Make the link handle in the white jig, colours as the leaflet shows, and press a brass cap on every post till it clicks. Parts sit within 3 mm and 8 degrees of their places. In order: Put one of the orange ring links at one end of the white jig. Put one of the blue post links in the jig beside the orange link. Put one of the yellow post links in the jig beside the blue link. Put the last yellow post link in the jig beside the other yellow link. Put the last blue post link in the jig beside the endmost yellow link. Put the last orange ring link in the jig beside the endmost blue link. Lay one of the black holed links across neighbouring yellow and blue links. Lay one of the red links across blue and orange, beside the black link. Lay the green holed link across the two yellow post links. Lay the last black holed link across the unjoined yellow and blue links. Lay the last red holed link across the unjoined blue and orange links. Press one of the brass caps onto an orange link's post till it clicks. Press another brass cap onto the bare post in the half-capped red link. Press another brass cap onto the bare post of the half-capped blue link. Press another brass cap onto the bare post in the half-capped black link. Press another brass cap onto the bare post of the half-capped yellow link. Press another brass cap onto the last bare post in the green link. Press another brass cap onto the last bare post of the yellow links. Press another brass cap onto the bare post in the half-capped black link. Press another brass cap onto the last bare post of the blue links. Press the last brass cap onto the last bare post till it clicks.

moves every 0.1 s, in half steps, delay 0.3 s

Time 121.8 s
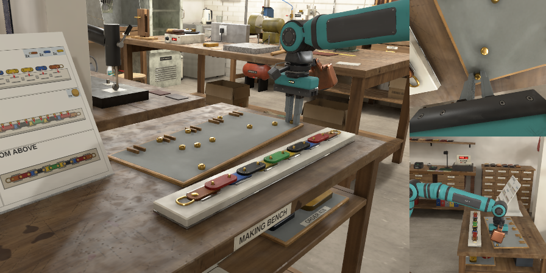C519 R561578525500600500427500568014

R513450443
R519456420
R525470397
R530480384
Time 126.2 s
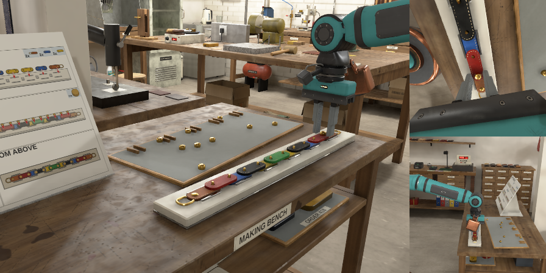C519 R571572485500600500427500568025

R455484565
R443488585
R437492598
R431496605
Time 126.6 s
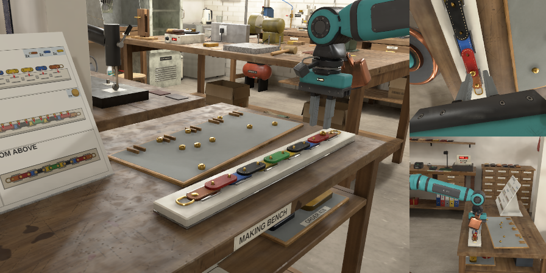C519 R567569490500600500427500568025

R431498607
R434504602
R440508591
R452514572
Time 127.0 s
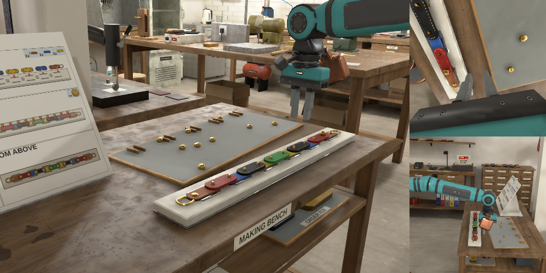C519 R558568505500600500426500568025

R466518553
R480514531
hold
hold
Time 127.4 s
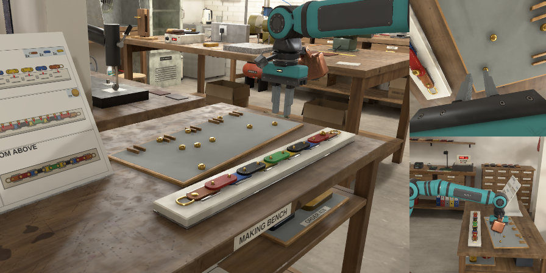C519 R549570517500600500426500568025

hold
hold
R500512498
R500526498
R500534498
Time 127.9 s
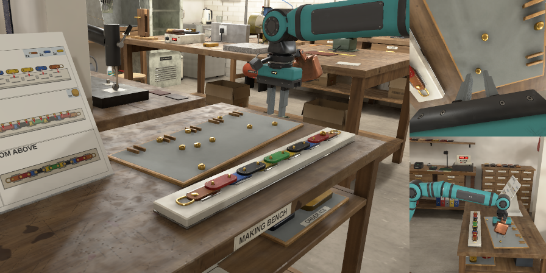C519 R548572519500600500427500568025

R500532498
R500522498
R500514498
hold
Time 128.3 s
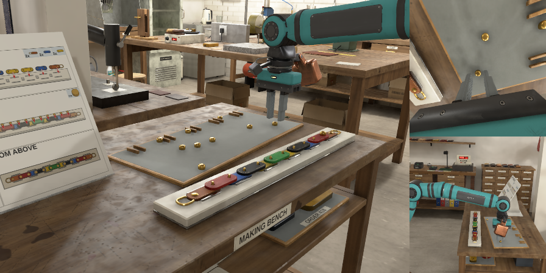C519 R548576519500600500427500568025

hold
hold
R500498498500500500475
hold
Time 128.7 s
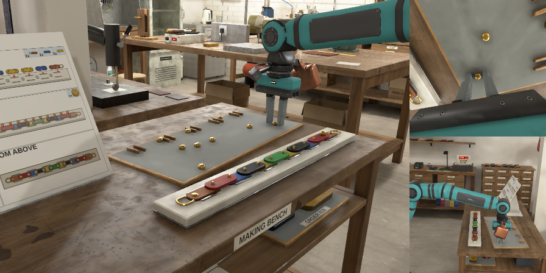C519 R548578520500600500427500568025

hold
hold
hold
hold
R503484496
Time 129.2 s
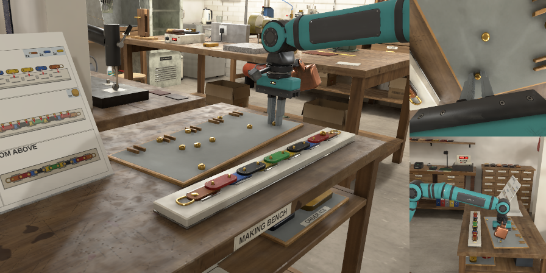C519 R548578520500600500427500568014

R503472494
R507458483
R512448468
R521450441
R530456414
R539468391
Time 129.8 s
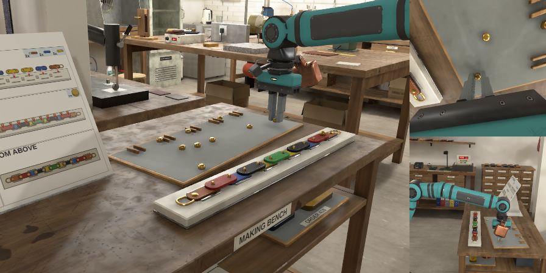C519 R548574518500600500427500568014

R544480374
R548488365
R548494363
R547498370
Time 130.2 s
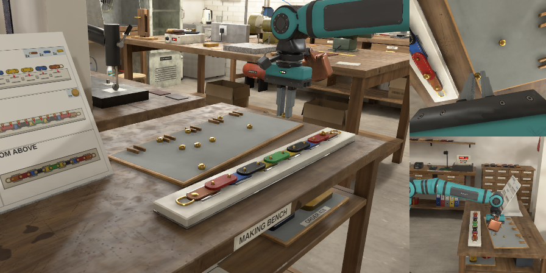C519 R553569505500600500427500568014

R543500382
R534502405
R527504430
R516502456
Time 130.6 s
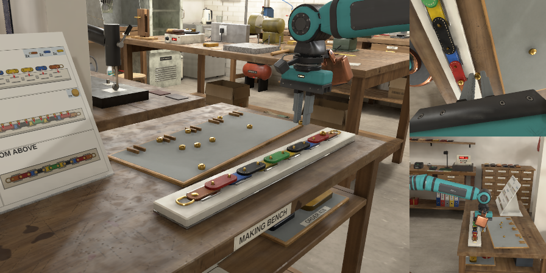C519 R561569483500600500427500568014

hold
hold
hold
hold
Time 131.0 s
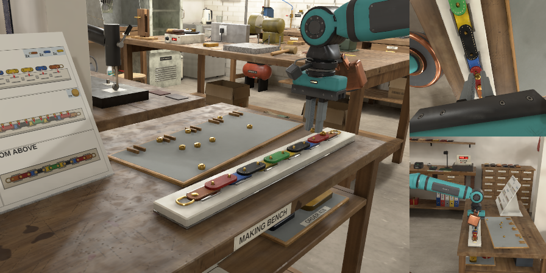C519 R563569477500600500427500568014

hold
R502502498
R502506498
R502512498
R502512498
R501514496
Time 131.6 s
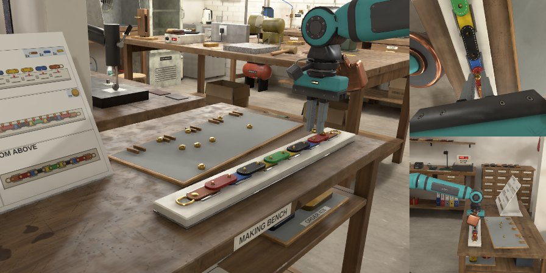C519 R563570476500600500426500568014

R501512496
R501512496
R502512498
R502512498
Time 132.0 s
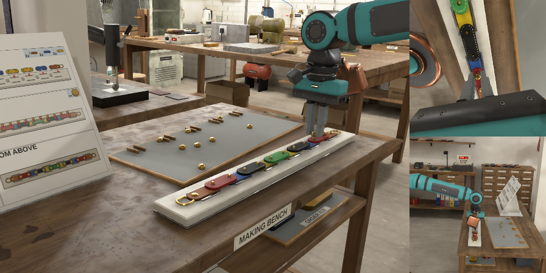C519 R563572476500600500427500568014

R502512498
R500512498
R500512498
hold
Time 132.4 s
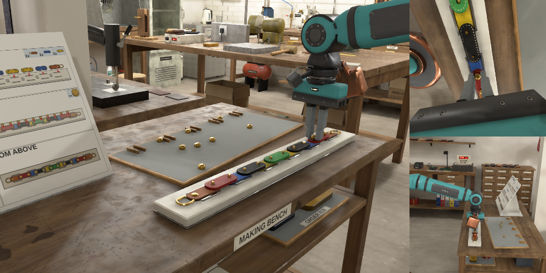C519 R564573476500600500426500568014

hold
R500504498
R500498498500500500511
hold
R502496498
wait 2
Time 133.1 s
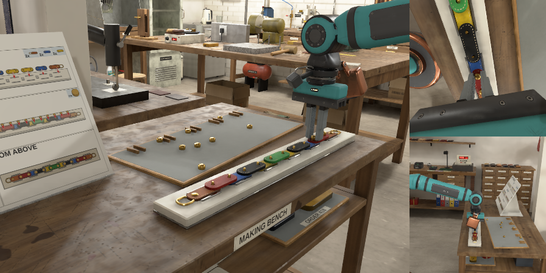C519 R563574476500600500427500568025

hold
hold
R500486498
R498478500
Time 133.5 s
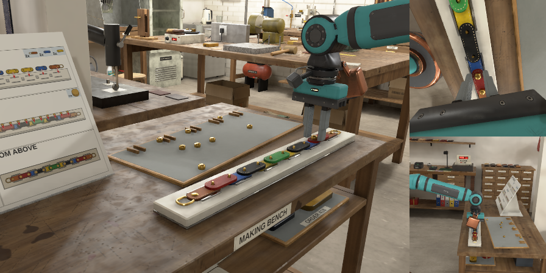C519 R564573476500600500427500568025

R490472508
R478474522
R455480544
R435484565
R417488584
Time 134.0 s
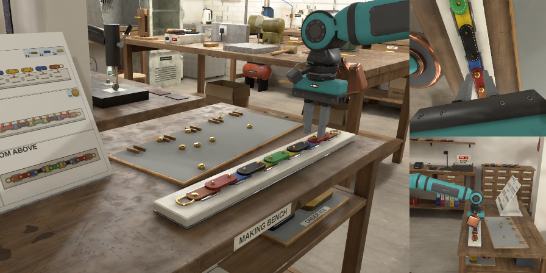C519 R563570477500600500427500568025

R404492598
R399496605
R397500607
R402504602
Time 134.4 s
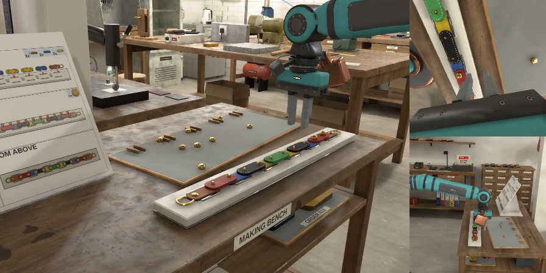C519 R552568488500600500426500568025

R412508591
R429514572
R447518553
R468514531
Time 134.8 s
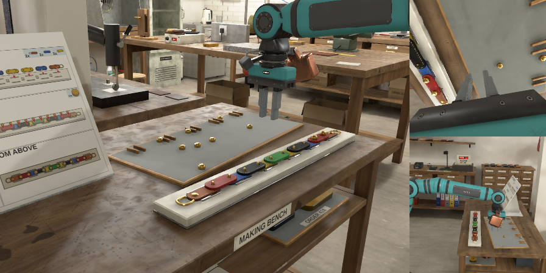C519 R537569504500600500426500568025

hold
hold
hold
hold
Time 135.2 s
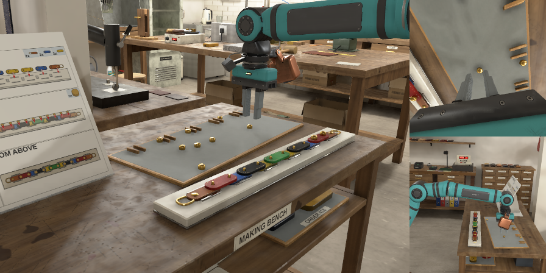C519 R530572511500600500426500568025

R500512498
R502526498
R502534498
R502532498
R501522496
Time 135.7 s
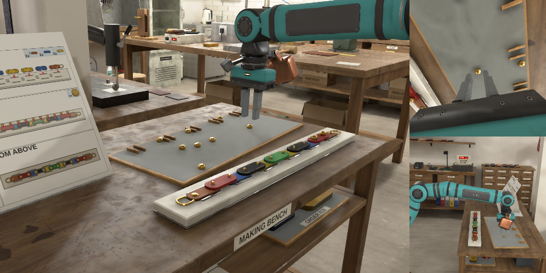C519 R530572511500600500427500568025

R501514496
hold
hold
hold
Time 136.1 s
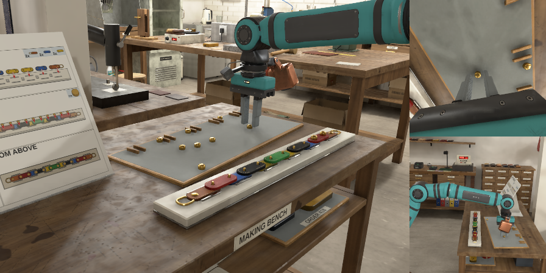C519 R530578511500600500427500568025

R500498498500500500475
hold
hold
hold
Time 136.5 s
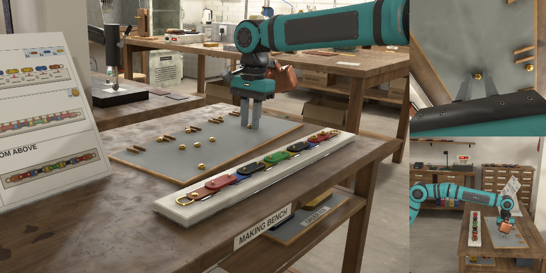C519 R530578511500600500427500568025

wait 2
R502486498
R503472494
R511458484
R520448467
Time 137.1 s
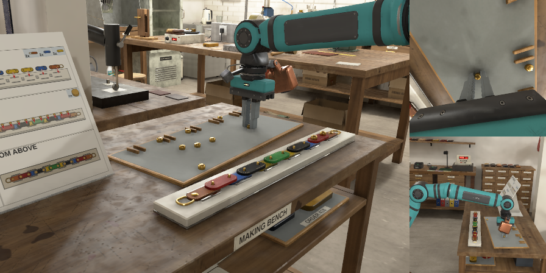C519 R530578511500600500427500568014

R535450442
R550456416
R565470390
R575478374
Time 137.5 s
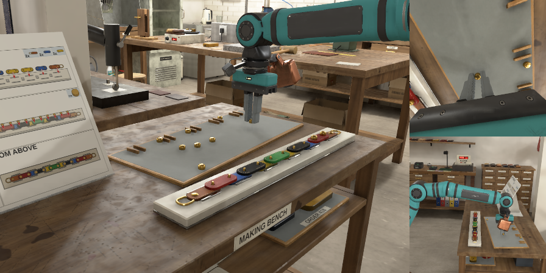C519 R533571507500600500427500568014

R580488365
R581494363
R577498370
R571500383
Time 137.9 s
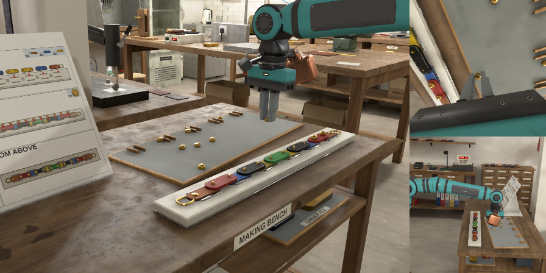C519 R543568489500600500427499568014

R558502407
R544504429
R527502456
hold
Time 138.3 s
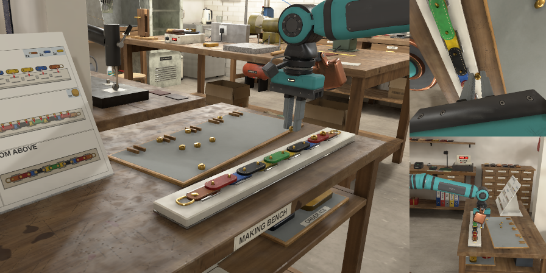C519 R553569473500600500427499568014

hold
R503498496
hold
hold
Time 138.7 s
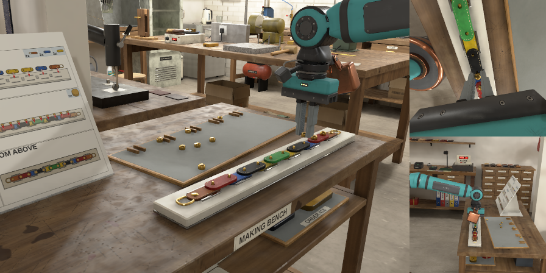C519 R556569468500600500427500568014

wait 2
R502502498
R502506498
R502510498
R502512498
R502514498
R502514498
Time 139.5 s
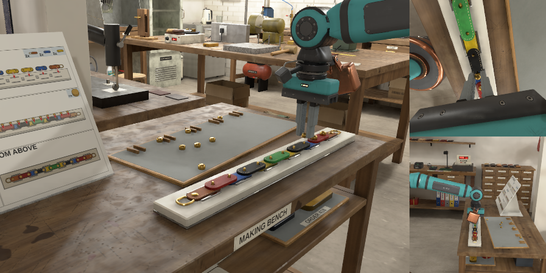C519 R556570468500600500427500568014

R500514498
R500512498
R500512498
R502512498
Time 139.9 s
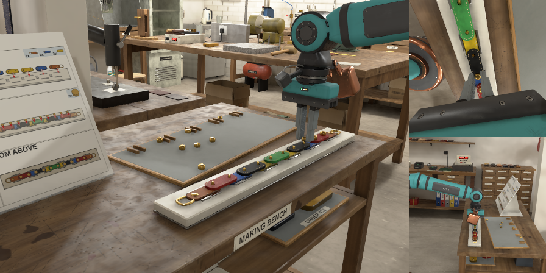C519 R556572468500600500427500568014

hold
R502512498
hold
hold
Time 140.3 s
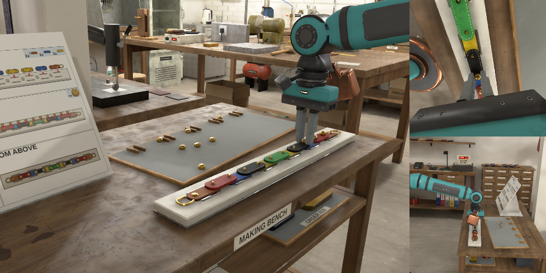C519 R556573468500600500427500568014

R500504498
R500498498500500500511
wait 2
R502494498
hold
